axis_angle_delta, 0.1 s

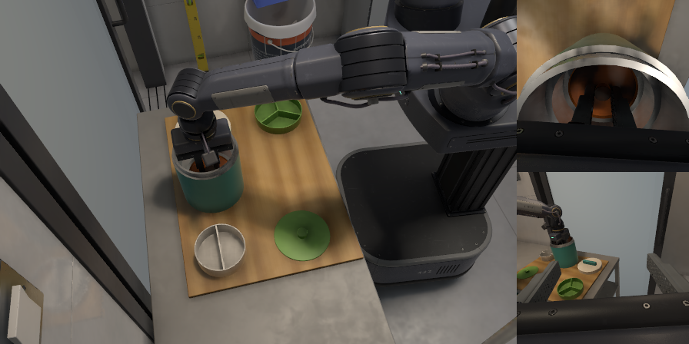R 292 -272 1121, 85 52 -11, 52 -85 0, 110. L 625 220 872, 0 0 -100, 99 14 0, 20. Base. Camera 531 801 1685, -1 -56 -83, -99 10 -6

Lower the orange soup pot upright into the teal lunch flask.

right position: 0.0 0.0 0.0; rotation: -0.01 -1.00 -0.01 0.1
left position: 0.0 0.0 -0.5; gripper: 0.0
base: 0.0 0.0 0.0
